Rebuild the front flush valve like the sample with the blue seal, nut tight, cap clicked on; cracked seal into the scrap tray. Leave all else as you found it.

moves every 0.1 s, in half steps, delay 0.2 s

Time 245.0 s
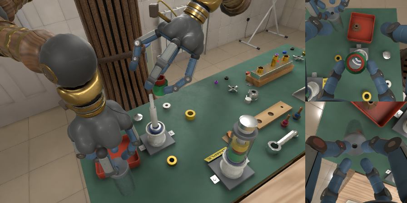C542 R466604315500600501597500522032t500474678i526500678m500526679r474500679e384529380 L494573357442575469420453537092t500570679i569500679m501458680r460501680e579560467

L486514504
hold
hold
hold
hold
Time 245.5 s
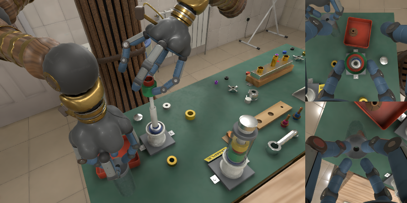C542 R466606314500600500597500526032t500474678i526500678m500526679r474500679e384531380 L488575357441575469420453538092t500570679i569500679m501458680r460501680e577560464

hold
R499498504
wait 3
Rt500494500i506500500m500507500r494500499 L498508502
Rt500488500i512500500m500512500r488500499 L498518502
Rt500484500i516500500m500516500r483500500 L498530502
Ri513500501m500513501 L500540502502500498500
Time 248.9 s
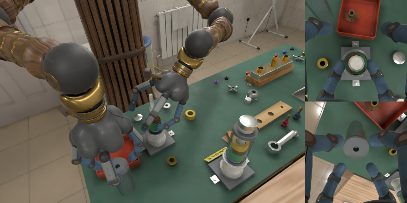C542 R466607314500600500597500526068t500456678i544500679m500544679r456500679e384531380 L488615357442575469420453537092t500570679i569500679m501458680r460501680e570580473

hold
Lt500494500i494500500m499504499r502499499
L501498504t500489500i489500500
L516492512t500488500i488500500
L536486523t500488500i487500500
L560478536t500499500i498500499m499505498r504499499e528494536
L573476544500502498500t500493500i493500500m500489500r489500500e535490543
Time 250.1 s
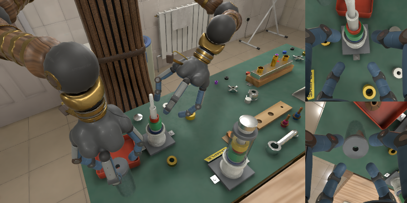C542 R466606315500600500597500526068t500456678i544500679m500544679r456500679e384531380 L507611368444578473421459545079t500550679i550500679m500452679r452500679e579577484

L529530534499544468500e512458472
L527532534499546468500e510458472
L525536535499546468500
L525536533499544468500
L525538533499542468500
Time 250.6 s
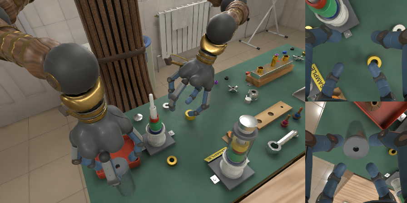C542 R466607315500600500597500526068t500456678i544500679m500544679r456500679e384531380 L517619378462592491437481575080t500550679i550500679m500450679r450500679e584566480

L523540533499544468500
L521542529499544468500e501472478
L513540522500538472500e498474476
L508534515499530478500
L503520510500516486500
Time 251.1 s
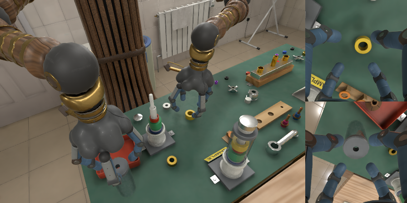C542 R466607314500600500597500526068t500456678i544500679m500544679r456500679e384531380 L525631387489599500471497596080t500550679i550500679m500450679r450500679e586558477

L501506504
L498498502500500500500
L498498502
Lt500497500i497500500m500504500r503500500
L498506502t500491500i491500500m500509500r509500500
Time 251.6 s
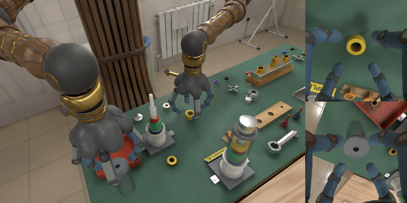C542 R466607314500600500597500526068t500456678i544500679m500544679r456500679e384531380 L527636388500600500484500599080t500550679i550500679m500450679r450500679e586556475

L498514502t500497499i498500499m500502499r502500499
L498522500t500495499i493500498m500507498r507500498
L498526500t500497500i497500500m500503500r503500500
L498524502i497500501m500504501r503500501
L498518502t500496501i497500501m500503501r503500501
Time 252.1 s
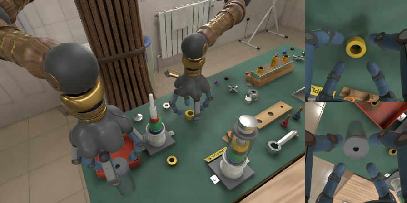C542 R466607314500600500597500526068t500456678i544500679m500544679r456500679e384531380 L527639388500600500484500599068t500544678i544500678m500456678r456500678e585558475

L498510502t500499500i499500500m500501500r501500500
L498506502t500495498i492500497m500508497r508500497
Lt500499500i497500500m500502500r503500500
Lt500497499i496500499m500504499r504500499
Lt500494498i493500497m500508497r507500497
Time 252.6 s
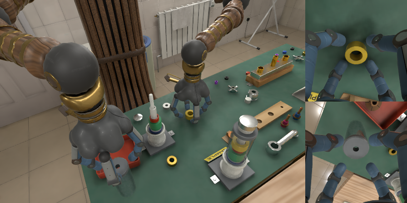C542 R466607314500600500597500526068t500456678i544500679m500544679r456500679e384531380 L527644388500600500484500599057t500538678i539500678m500462678r461500678e584561475

Lt500501501i501500501m500499501r499500501
Lt500501502i501500502m500499502r499500502
Lt500496501i497500502m500500502r503500502
Lt500495500i496500500m500504500r504500500
Lt500495500i495500500m500505500r505500500
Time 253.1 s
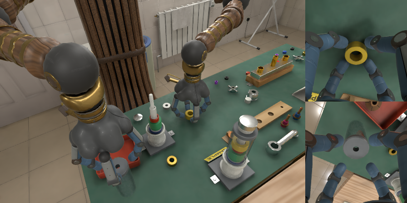C542 R466607314500600500597500526068t500456678i544500679m500544679r456500679e384531380 L527644388500600500484500599051t500536679i535500678m500465678r465500678e584561475

Lt500495500i495500500m500505500r505500500
Lt500499500i499500500m500502500r501500500
Lt500497498i495500497m500505497r505500497
L498500502t500492496i489500494m500512494r511500494
Lt500488494i483500492m500517492r517500492
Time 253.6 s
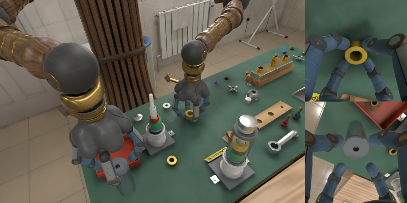C542 R466607314500600500597500526068t500456678i544500679m500544679r456500679e384531380 L527644388500600500484500599040t500529679i530500679m500470679r470500679e584561475

Li485499493m499515493r515500493
L498496500t500490495
L498488500
L498476502e503484491
L498456500500504500500
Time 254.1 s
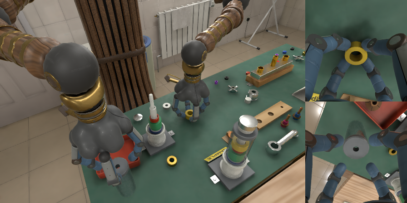C542 R466607314500600500597500526068t500456678i544500679m500544679r456500679e384531380 L527644388500600500484500599036t500527678i528501677m501472678r472500677e584561475

L494434499500510500500
L485414492500514500500
L477400483500516500500e498446462
L468398474500516500500e491442451
L461400469500516500500e482446446
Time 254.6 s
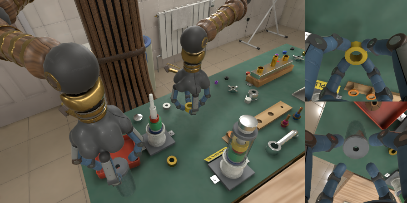C542 R466607314500600500597500526068t500456678i544500679m500544679r456500679e384531380 L526630388500600500491500600036t500528678i528501677m501472678r472500677e586554473

L455406466502518500500e473446439
L452410463502518500500
L447414459500516500500i485498493m498515493r514502493
L443418456500516500500
L440422452500518500500e445452431
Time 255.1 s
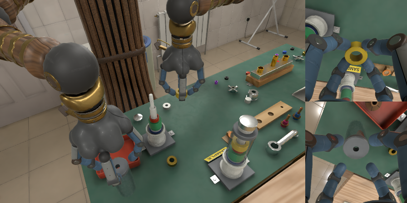C542 R466607314500600500597500526068t500456678i544500679m500544679r456500679e384531380 L515604379500600500507500600036t500528678i528501677m501472678r472500677e581538459

L438428449498518500500e442450434
L433438445498516500500e436458437
L433452447498516500500
L450482463500512500500
L473510480500506500500
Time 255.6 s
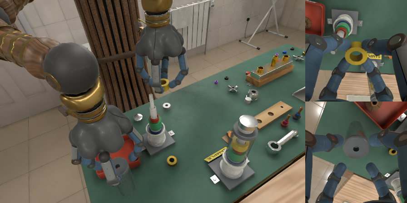C542 R466607314500600500597500526068t500456678i544500679m500544679r456500679e384531380 L498583365500600500523500597036t500528678i528500677m500472678r472500677e567525443

L491514493498502500500
L500504502
hold
hold
R499506504 L498508502
